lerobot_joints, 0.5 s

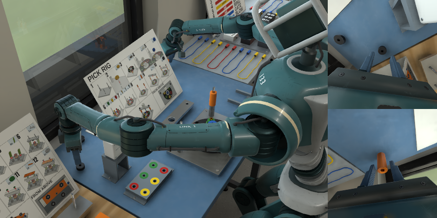R joints 88 26 -107 42 -88 59 -146, 693 -306 851, 33 -8 -94, 25 97 0, 41. L joints 92 38 -107 50 -79 79 -124, 599 372 868, 0 0 -100, -71 70 0, 44. Torso joints 355. Base. Camera -139 934 1780, 44 -64 -63, -83 -56 -1
{"right_j1.pos": 87.8, "right_j2.pos": 25.5, "right_j3.pos": -107.4, "right_j4.pos": 41.7, "right_j5.pos": -88.5, "right_j6.pos": 59.5, "right_j7.pos": -146.4, "right_grip.pos": 37, "left_j1.pos": 91.6, "left_j2.pos": 38.3, "left_j3.pos": -107.0, "left_j4.pos": 50.2, "left_j5.pos": -78.8, "left_j6.pos": 78.5, "left_j7.pos": -124.1, "left_grip.pos": 40, "t1.pos": 355.2, "forward.pos": 0.0, "left.pos": 0.0, "turn_left.pos": 0.0}

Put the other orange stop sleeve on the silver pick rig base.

{"right_j1.pos": 87.8, "right_j2.pos": 25.5, "right_j3.pos": -107.4, "right_j4.pos": 41.7, "right_j5.pos": -88.5, "right_j6.pos": 59.4, "right_j7.pos": -146.4, "right_grip.pos": 12, "left_j1.pos": 91.6, "left_j2.pos": 38.3, "left_j3.pos": -107.0, "left_j4.pos": 50.2, "left_j5.pos": -78.8, "left_j6.pos": 78.5, "left_j7.pos": -124.1, "left_grip.pos": 40, "t1.pos": 355.2, "forward.pos": -0.1, "left.pos": 0.0, "turn_left.pos": 0.0}
